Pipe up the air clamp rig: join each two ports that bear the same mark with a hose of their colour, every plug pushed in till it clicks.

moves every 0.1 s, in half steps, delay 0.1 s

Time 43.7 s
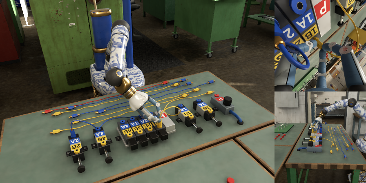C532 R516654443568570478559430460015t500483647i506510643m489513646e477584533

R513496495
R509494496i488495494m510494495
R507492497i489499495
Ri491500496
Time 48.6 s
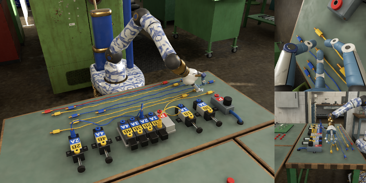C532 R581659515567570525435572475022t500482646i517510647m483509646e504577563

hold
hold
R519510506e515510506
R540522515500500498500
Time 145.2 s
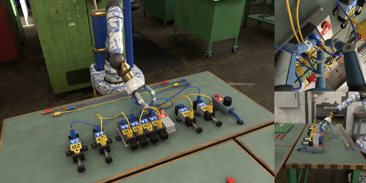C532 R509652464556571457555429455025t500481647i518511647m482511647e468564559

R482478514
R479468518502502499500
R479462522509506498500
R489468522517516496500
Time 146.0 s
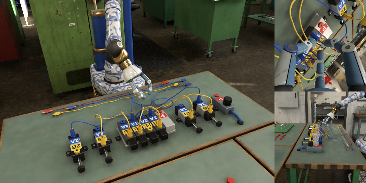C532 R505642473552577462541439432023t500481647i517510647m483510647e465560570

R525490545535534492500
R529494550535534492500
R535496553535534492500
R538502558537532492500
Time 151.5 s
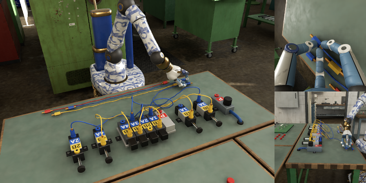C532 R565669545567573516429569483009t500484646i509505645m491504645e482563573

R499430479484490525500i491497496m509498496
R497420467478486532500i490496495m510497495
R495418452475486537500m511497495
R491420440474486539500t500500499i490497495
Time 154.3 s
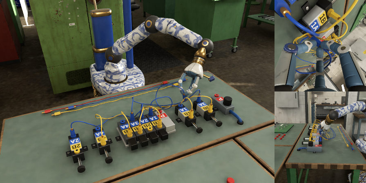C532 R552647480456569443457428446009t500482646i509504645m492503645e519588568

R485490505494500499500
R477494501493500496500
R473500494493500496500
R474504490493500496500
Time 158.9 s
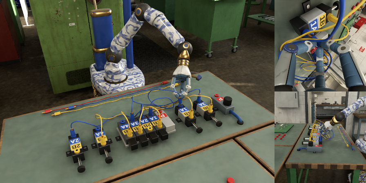C532 R546650478482565426474424440009t500482646i509504645m492503645e506574577

R496506499
R500506500
R500504500
Rt500502501
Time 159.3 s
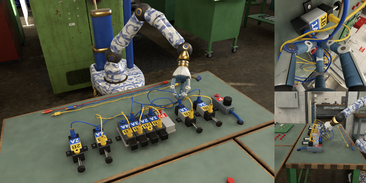C532 R546651478482565426474424440009t500482646i509504645m492504645e506574577

hold
Rt500503501
R500502498
R502504499497500505500i490496494m510496494
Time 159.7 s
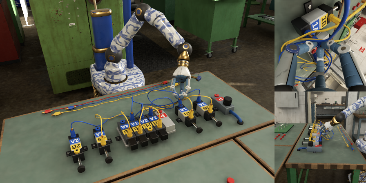C532 R546651479482565426474424440008t500484647i509505646m492505646e506574577

R504504501491500510500
R505506503487500511500e530518521
R505506503487500511500
R504508501492500508500
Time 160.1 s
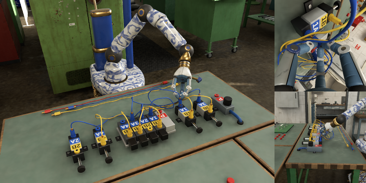C532 R547651480478559422479419445008t500485647i509506646m492506646e509576580

R502510499t500497499
R500512498t500495498
R500514498t500493498
R501516502t500497500
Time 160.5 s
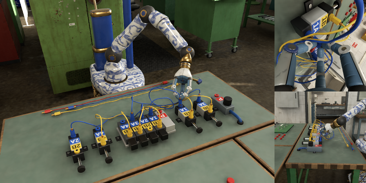C532 R547652479477556421481417447011t500481646i509508646m492507646e512578581

R501516502t500501501i491492494m510493494
R502510500t500503502m509491494
R502504499
R503504497
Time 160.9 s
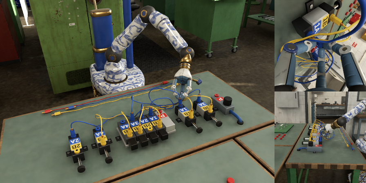C532 R547653480477556420481417447013t500481647i509510646m492509646e513578581

hold
hold
hold
R502504499511500496500
R504504499522500493500
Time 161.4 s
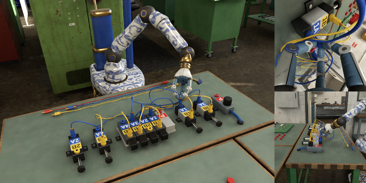C532 R547653479477556421481417447012t500482647i509508646m492507646e513578581

R504504499528498492500
R504506499528498492500
R504510499
R502514499509500498500
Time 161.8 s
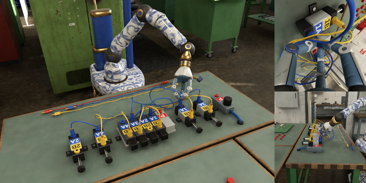C532 R548652480480569431477428434011t500482647i509507646m491507646e507575575

hold
hold
R499506498
R499502498
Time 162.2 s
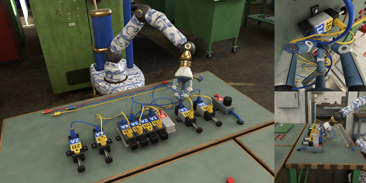C532 R548653480480572433476430432011t500482647i510506645m491506646e507575574

R499502498
hold
hold
hold
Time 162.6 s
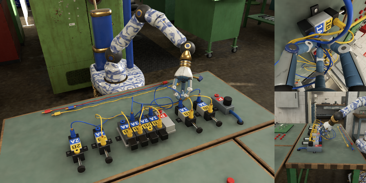C532 R548653479480572433476430432010t500482647i510504645m491504645e507575574

hold
R500512502
R501522506
R501530506
R501536504
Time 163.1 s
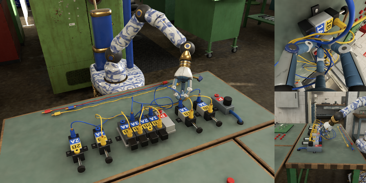C532 R548653480481572433476430432011t500482647i510507646m491507645e507575574

R501540504i492493495
R501544502i492491495m507491495
R500538498
R499530496
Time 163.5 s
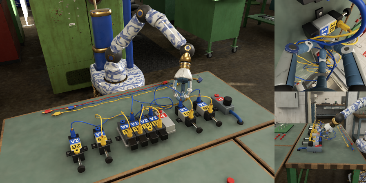C532 R548656482481571432476429433018t500482647i512514646m492514645e508576575

R498518491
R496508489
R495498487
R495494487
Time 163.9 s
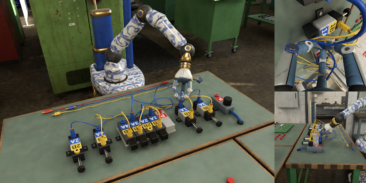C532 R548656481481571432477429433017t500482647i511512646m492512645e508576575

R496492489
R497494493i491497497m507497497
R497496497i492500497m507500497
Ri493500497m507500497
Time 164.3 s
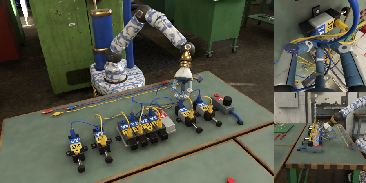C532 R548654480480572433477431432009t500482647i511503645m492503644e507575574

Ri493498497m506497497
Rm506496497
Ri505507502m491506503
R500500500t500499499i507509502m489509503
R500498500i507510502m488510503
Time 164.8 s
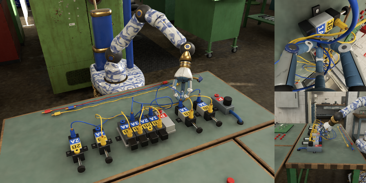C532 R547654480480572434477431432013t500482647i513505646m489505645e507575574

R501494504i504505501m495504501
R504490509i500501500m500499500
R505484515i499499500m502498500
R505476522i499498500
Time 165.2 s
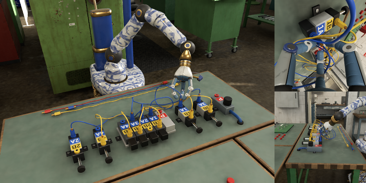C532 R548652481480572434477431432024t500481646i518511647m482510647e506575575

R508460535
R509448551
R506450579
R502462599502502499500
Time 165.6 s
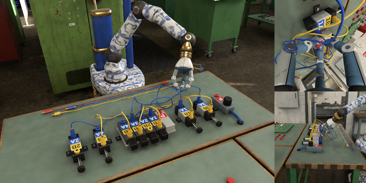C532 R549643490481572433477431432022t500481646i517509647m483509647e502571579

R499480584510506492500
R499494557520510486500
R497502549530512478500
R498502553535514475500
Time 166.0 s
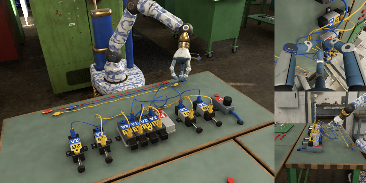C532 R550640506484579441469439427022t500481646i517509647m483509647e494566585

R495504556537516474500
R497508557539516472500
R497512557539516472500
R497514557537516472500
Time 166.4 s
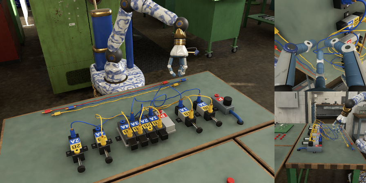C532 R549641519496594465451468419022t500481646i517509647m483509647e486562584

R497516557537516472500
R498518555539516472500
R498520553539516472500
R498524551539516474500
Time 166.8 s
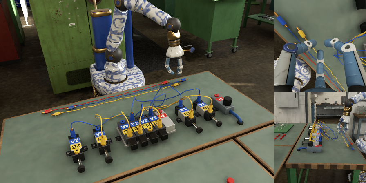C532 R549644532512599491438500421022t500481646i517509647m483509647e478560583

R499526549537516472500
R500528545537516472500
R501528541537516472500
R502532537537514472500
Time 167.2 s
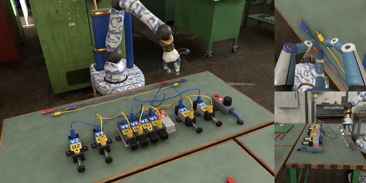C532 R550650543532594514433533433022t500481646i517509647m483509647e473559583

R501534531537514474500
R502532525537514474500
R504526517530512478500
R504520511522510485500
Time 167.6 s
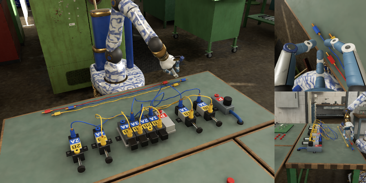C532 R551656550551579533436561452022t500481646i517509647m483509647e474559580

R503518507512506491500
R503516505507504496500
R503510503
R501504502500500498500
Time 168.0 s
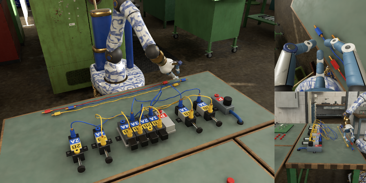C532 R552659551557573537438568461022t500481646i517509647m483509647e477560577

hold
hold
hold
hold
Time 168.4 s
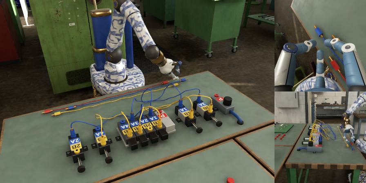C532 R552659551558573537439568461022t500481646i517509647m483509647e477561577

hold
R518510510
R536522523
R538534523
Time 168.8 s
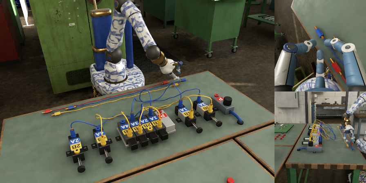C532 R555661553558573537439568461022t500481646i517509647m483509647e478561577

R530538519
R520536513
R512530509
R507520506
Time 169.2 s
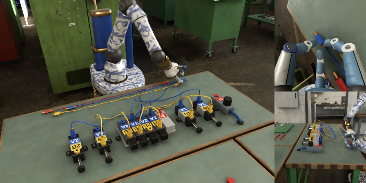C532 R560668556557573537439568461022t500481646i517509647m483509647e485563574

R503514503
hold
R502504500i500502501m499503501
Ri500503501m499504501
Ri501504501m499505501
Rt500502501i490496500m510497500
